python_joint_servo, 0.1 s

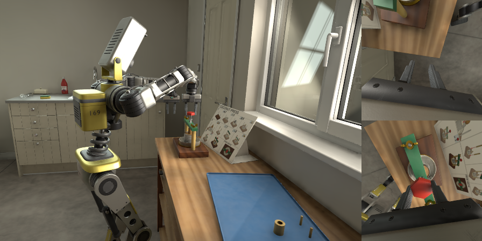R joints 113 -7 -123 49 131 -81 165, 537 21 242, 0 0 -100, 87 -49 0, 46. L joints 99 39 -100 71 98 -88 -87, 548 266 202, 0 0 -100, -88 47 0, 36. Torso joints 426. Base. Camera -328 -1094 546, 56 79 -24, 82 -57 3
right.servo_j([1.971, -0.113, -2.153, 0.862, 2.285, -1.411, 2.878])
right.gripper.move(0.046)
left.servo_j([1.730, 0.689, -1.741, 1.236, 1.711, -1.543, -1.520])
left.gripper.move(0.036)
torso.move(0.426)
base.move(0.000, 0.000, 0.000)

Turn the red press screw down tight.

right.servo_j([1.973, -0.114, -2.156, 0.862, 2.289, -1.410, 2.936])
right.gripper.move(0.036)
